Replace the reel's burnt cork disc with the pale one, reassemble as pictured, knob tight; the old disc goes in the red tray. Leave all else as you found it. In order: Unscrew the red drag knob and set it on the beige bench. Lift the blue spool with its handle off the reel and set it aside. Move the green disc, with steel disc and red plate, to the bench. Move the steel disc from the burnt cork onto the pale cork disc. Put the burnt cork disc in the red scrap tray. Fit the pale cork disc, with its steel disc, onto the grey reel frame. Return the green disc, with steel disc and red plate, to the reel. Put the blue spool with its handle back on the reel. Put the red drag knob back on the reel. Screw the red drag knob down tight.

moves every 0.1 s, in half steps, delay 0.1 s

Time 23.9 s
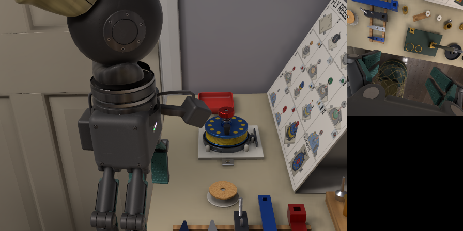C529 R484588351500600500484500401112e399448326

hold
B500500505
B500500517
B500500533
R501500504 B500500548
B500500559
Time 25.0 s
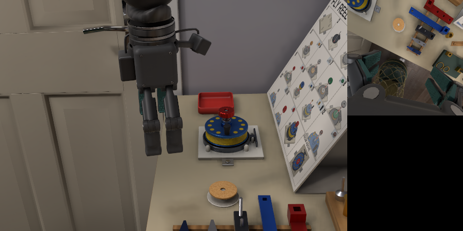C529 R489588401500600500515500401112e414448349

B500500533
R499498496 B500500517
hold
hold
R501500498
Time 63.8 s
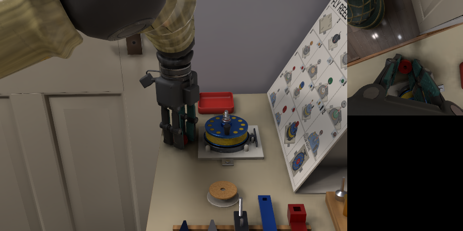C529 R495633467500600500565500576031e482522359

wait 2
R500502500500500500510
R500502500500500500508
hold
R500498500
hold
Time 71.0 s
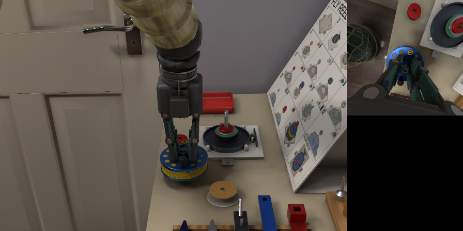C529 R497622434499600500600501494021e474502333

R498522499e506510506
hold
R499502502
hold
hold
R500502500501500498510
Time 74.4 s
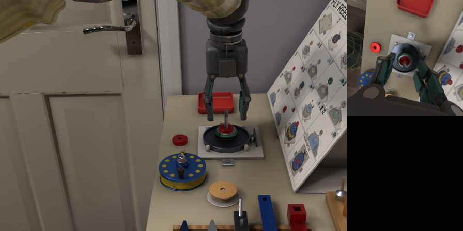C529 R521615464500600500600500494056e479513360

R498528499
R500540500499502502500e509524503
R500542500e511528504
R500534500500500500500
R500522500
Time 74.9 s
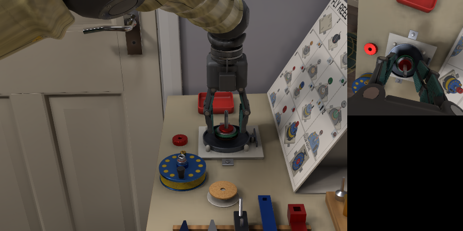C529 R521624463499600500600501493056e480517360

hold
R500502500
R500500500500500500487
hold
hold
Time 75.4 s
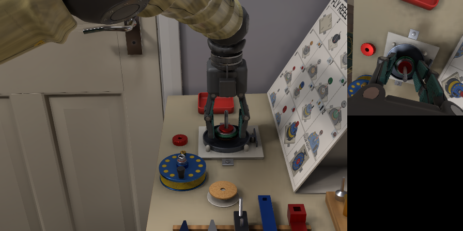C529 R521626463500600500600500493048e481519361

R500498500501500498493
hold
R498498499500500500500
hold
hold
R500486500
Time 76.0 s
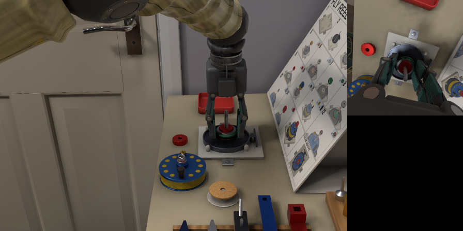C529 R521626463500600500600500493047e481518361

R500470500
R500458500
R498456499
R500462500e494486492
R500468500e497492495
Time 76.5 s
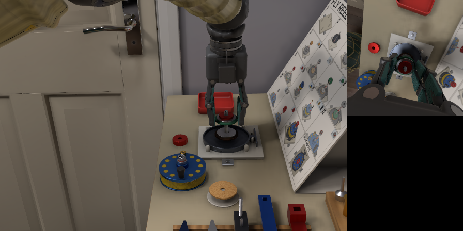C529 R521617463500600500600500493047e479514360

hold
R499494502
hold
hold
R498484499
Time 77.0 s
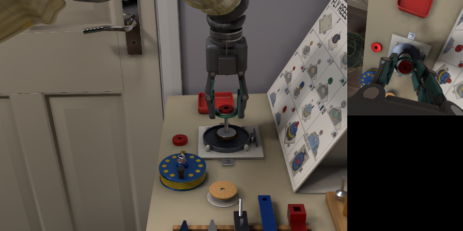C529 R521614463500600500600500493047e479513359

R497468501
R488464511
R478472522
R459484539
R444496555e489494539
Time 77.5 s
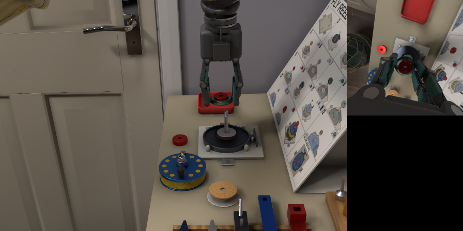C529 R518607467500600500600500493047e477509360

R432502566e488496549
R431508567e486496554
R437528561e490506556
R444552553e495522551
R465578535e503536541
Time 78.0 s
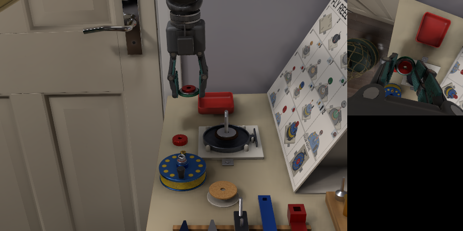C529 R500611484500600500600500493047e473508374

R484590516e509542528
R495578503e513540519
R498560499
R500540500
R500522500
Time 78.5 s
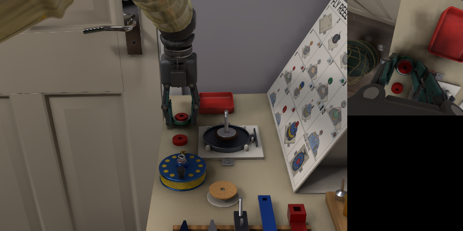C529 R497632487500600500600500493047e475518382

R500508500
hold
hold
R500500500500500500510
R500500500500500500508
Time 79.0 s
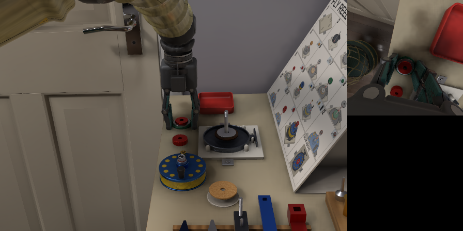C529 R497633487500600500600500493047e475519382

hold
hold
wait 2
R500488500
R500466500
R500442500e494474485
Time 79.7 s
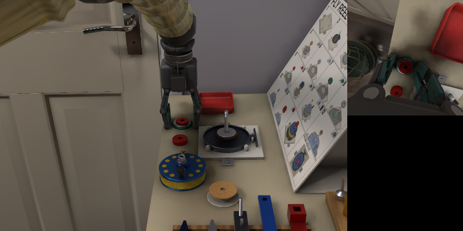C529 R497632487500600500600500493055e475518382

R499420497e492464480
R508416488e491458472
R524422472e496464463
R541448453500500500491e504478451
R555476438e512494445
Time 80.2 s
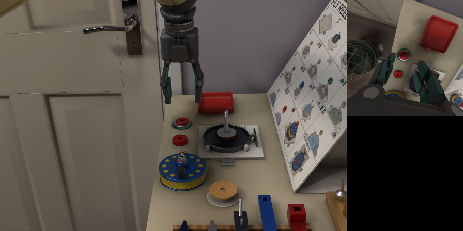C529 R499613484500600500600500493055e473509375

R565494427e516504440
R568498424e517506438
R563502431e514508446
R551508443e512510460
R534520463e510514476
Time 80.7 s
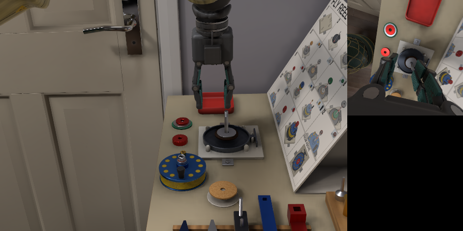C529 R516610465500600501600500493046e477509359

R516528482e509516492
R504526495
R500512500
hold
hold
